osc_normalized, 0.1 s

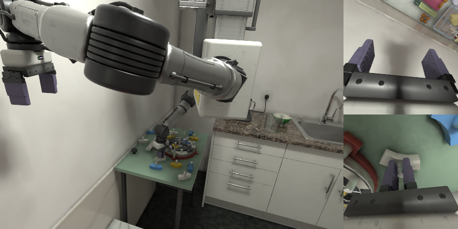R 250 -274 860, 0 0 -100, 72 69 0, 13. L 525 358 1427, 0 0 -100, 0 100 0, 94. Base. Camera 183 814 1572, 1 -93 -36, -100 -3 6

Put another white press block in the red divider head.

[-0.003, -0.005, 0.048, 0.001, 0.003, 0.015, 1.00, 0.000, 0.000, 0.000, 0.000, 0.000, 0.000, -1.00, 0.000, 0.000, 0.000]
